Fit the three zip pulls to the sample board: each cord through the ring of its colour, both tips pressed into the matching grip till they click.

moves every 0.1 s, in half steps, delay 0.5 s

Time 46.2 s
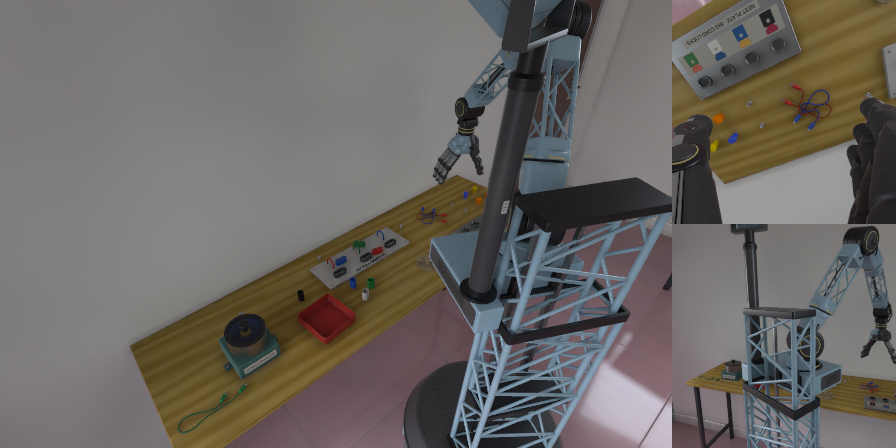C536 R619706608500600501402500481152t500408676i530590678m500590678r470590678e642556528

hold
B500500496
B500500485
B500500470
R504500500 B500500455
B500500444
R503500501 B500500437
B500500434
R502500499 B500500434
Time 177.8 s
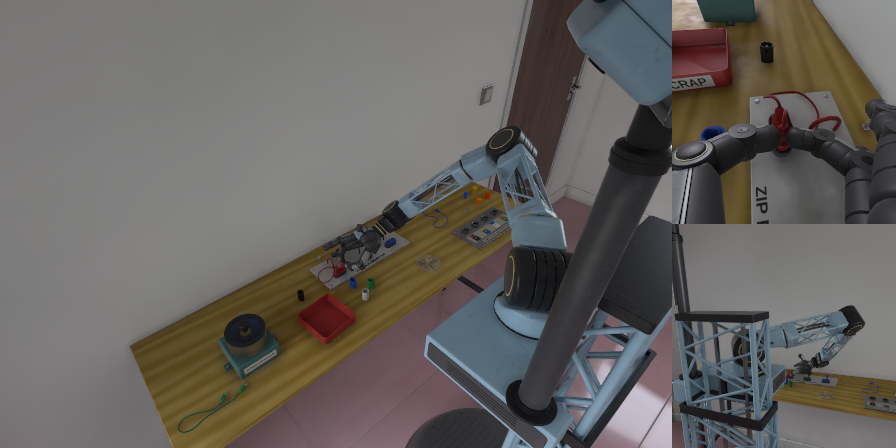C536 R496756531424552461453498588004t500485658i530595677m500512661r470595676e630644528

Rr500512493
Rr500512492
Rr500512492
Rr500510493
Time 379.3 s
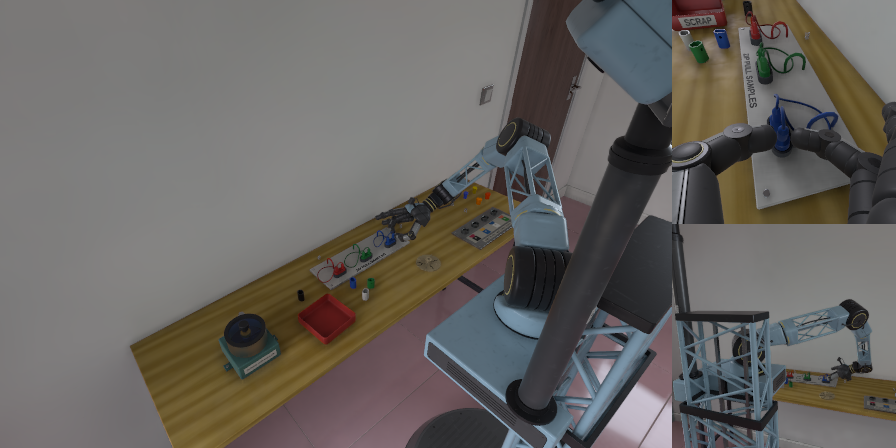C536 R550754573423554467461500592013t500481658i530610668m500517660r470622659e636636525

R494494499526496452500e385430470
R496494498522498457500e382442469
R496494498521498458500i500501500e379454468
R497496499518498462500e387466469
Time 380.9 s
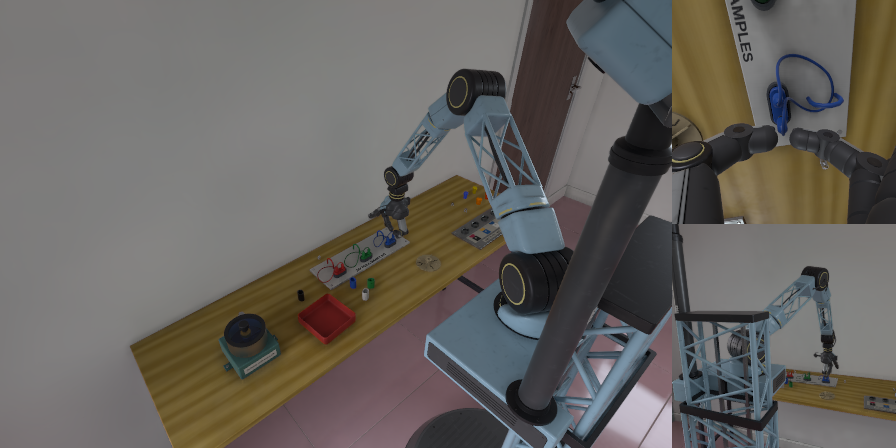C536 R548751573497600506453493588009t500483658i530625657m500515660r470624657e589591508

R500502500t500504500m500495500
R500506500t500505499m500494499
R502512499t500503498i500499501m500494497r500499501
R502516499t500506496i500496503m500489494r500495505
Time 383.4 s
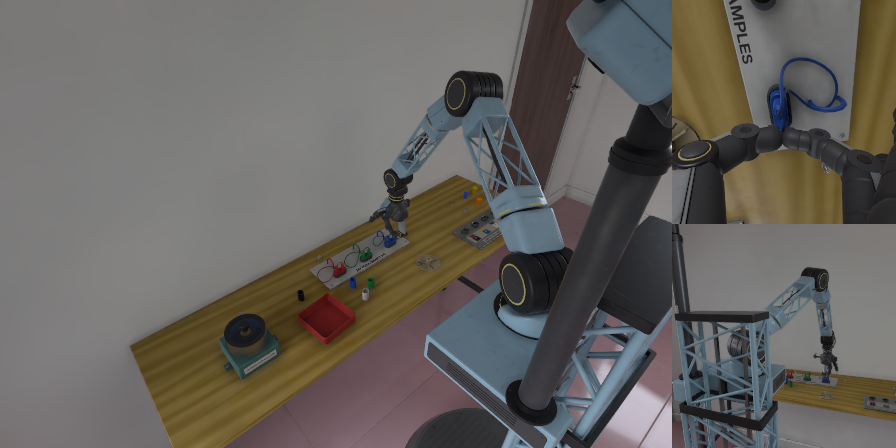C536 R548753572497600506453493588000t500487659i530616664m500507660r470616664e588593508

R503522501t500505498i500500501r500499500
R501528502i500501499r500502499
R501526502
Ri500504497m500494500r500502499
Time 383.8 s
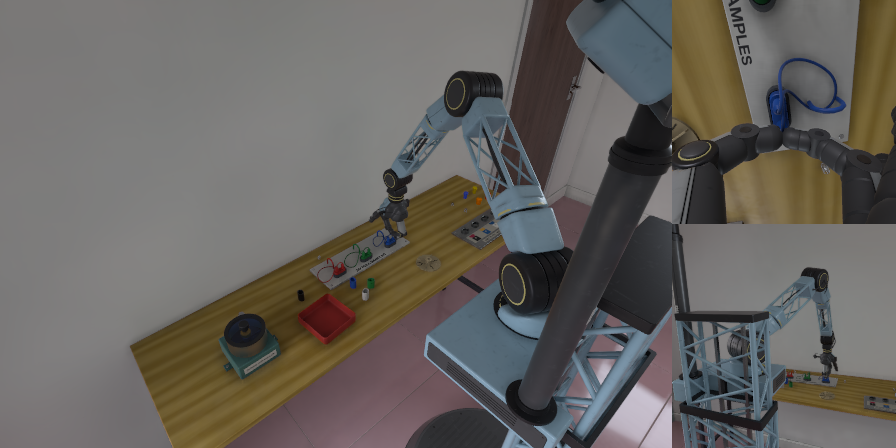C536 R548753572497600506453493588000t500487659i530615665m500507660r470615665e588593509

hold
R503524501
hold
hold
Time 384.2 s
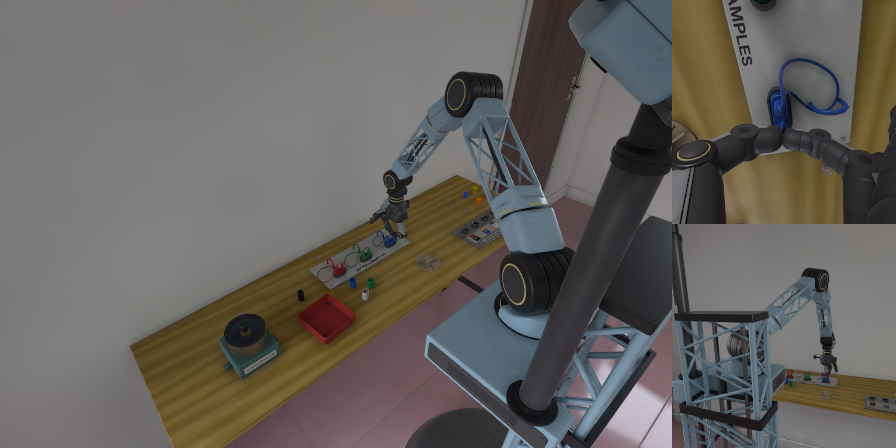C536 R548754572497600507453493588000t500487657i530616665m500507657r470613666e588594509

hold
R503516501
R502510499
R502504499
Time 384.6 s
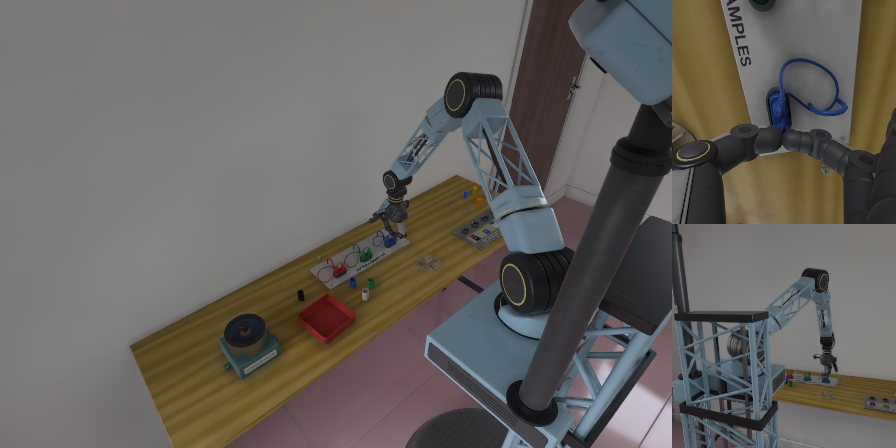C536 R547754572497600507453492588000t500487657i530617664m500508657r470615665e588594509

R503498498
R502496499
R501494502
R500494500
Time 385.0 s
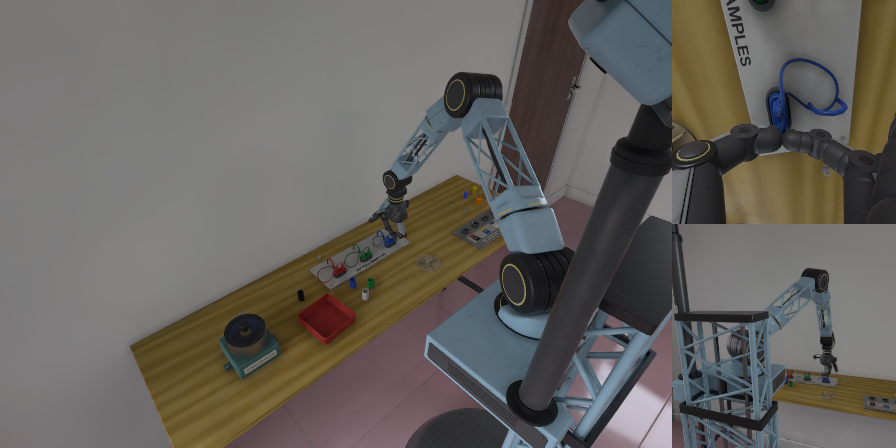C536 R547754572497600507453493588000t500487657i530618663m500508657r470615665e588594509

hold
Rt500505497m500493497
Rr500499500
Rt500505496m500493496r500499501
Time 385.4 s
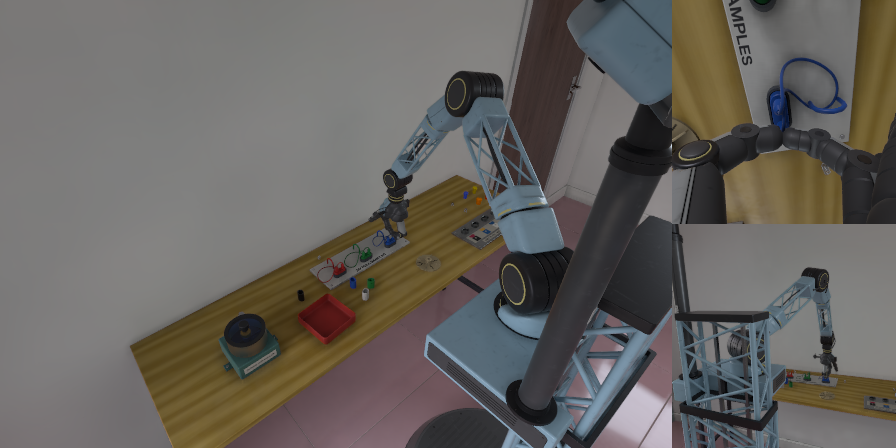C536 R548753572497600506453493588000t500487659i530618663m500507660r470615665e588593509

Rt500501497i500502498m500499497r500502499
Rt500492499i500504496m500510499r500507495
Rt500486499i500505496m500518500r500509493
Rt500485500i500505496m500518501
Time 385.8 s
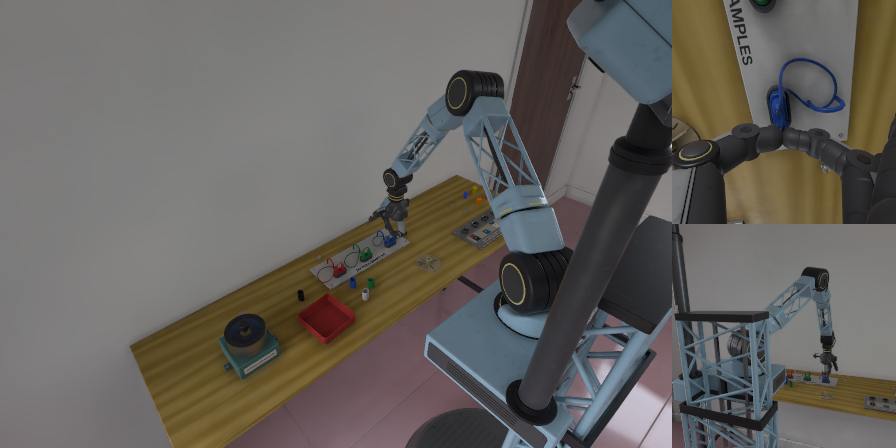C536 R548753572497600506453493588000t500487659i530618663m500507660r470615665e589592509

Rt500490500m500512501
Ri500505496r500504497
Rm500501500
Rr500502498
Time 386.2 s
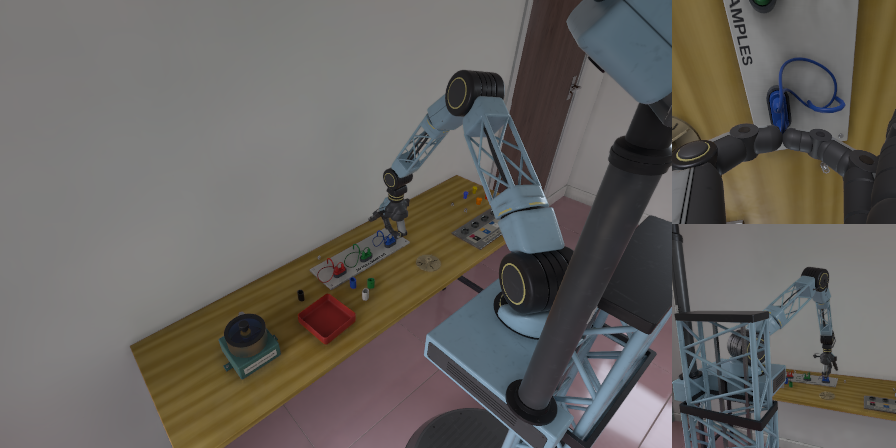C536 R548753572497600506453493588003t500485658i530618663m500511659r470619662e589592509

Ri500502498
hold
hold
R500498500i500503497
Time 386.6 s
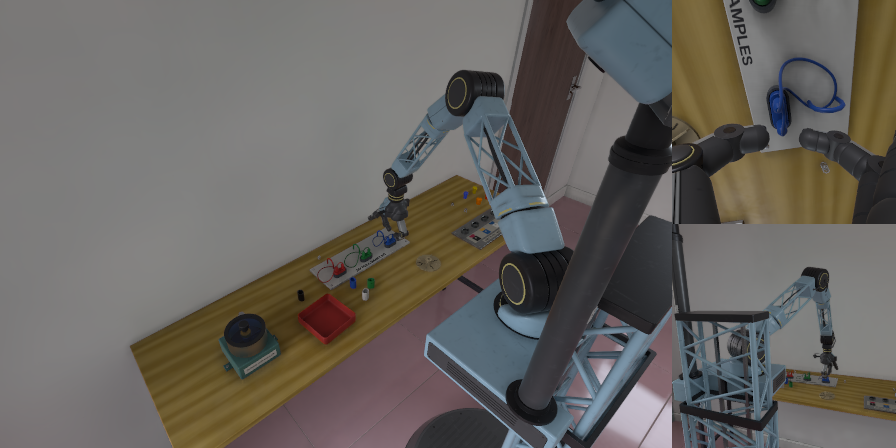C536 R548753572497600506453493588030t500473658i530623659m500526660r470623658e589592509

R500488500
R502474499
R507452493499500498500
R513434487496500498500
R517422479493500497500
R520422475491500497500
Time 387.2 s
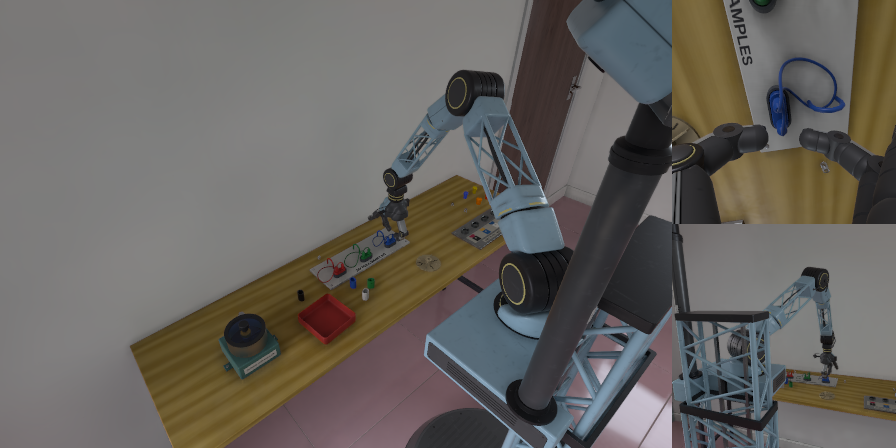C536 R548752572497600506453493588030t500472658i530622659m500526660r470625657e589592509

R516440477492500495500
R510462486
R506484494496500498500
hold
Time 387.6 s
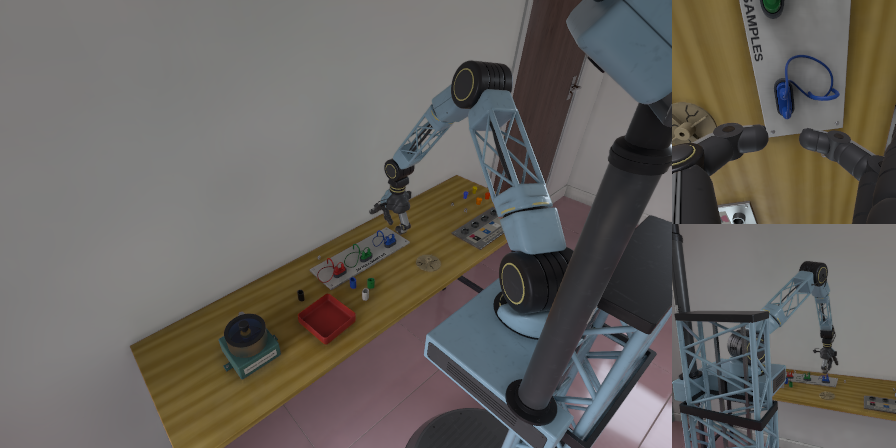C536 R549741570498600505453495588030t500472658i530622659m500526660r470625657e591586504

hold
hold
hold
hold
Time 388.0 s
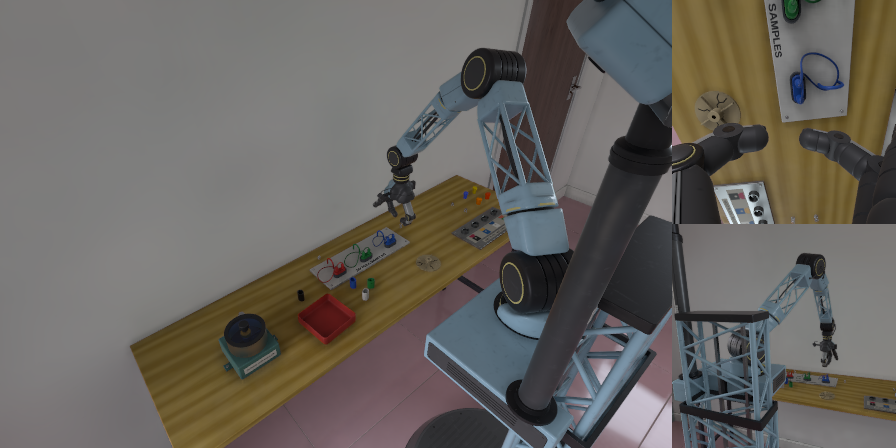C536 R553730566500600501453499588030t500472658i530622659m500526660r470625657e594577497

hold
hold
hold
hold
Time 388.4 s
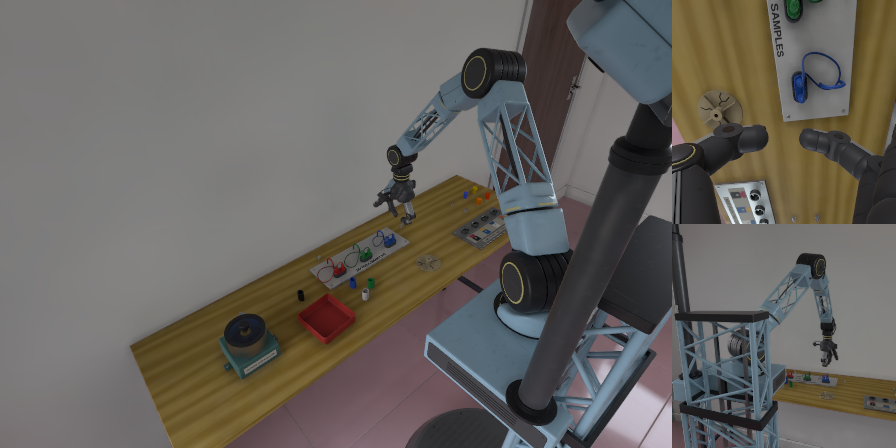C536 R553730566500600500453500588030t500472658i530622659m500526660r470625657e594577498

hold
hold
hold
hold
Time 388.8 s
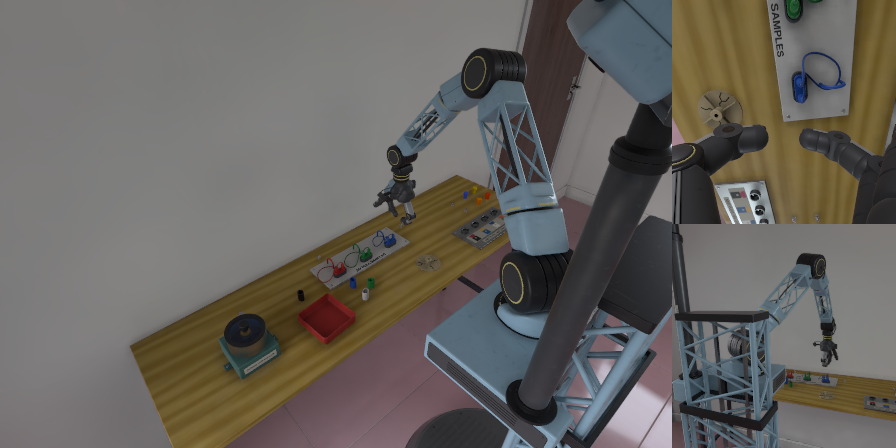C536 R553730566500600500453500588030t500472658i530622659m500526660r470625657e594577498

hold
hold
hold
hold
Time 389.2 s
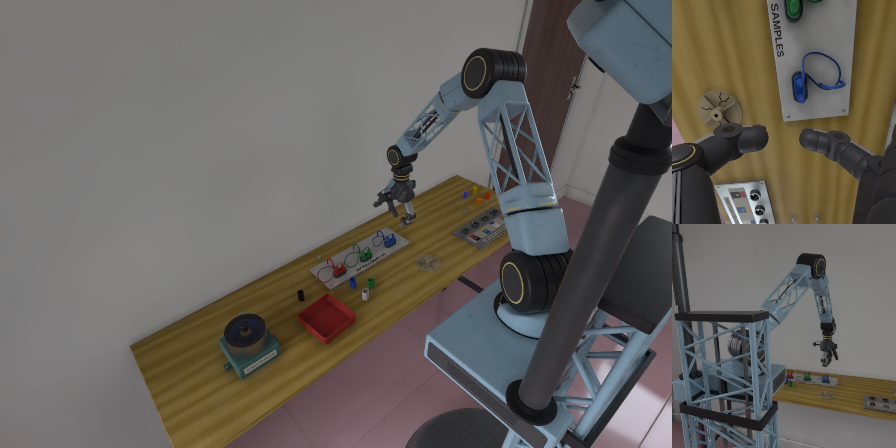C536 R553730566500600500453500588030t500472658i530622659m500526660r470625657e594577498

done
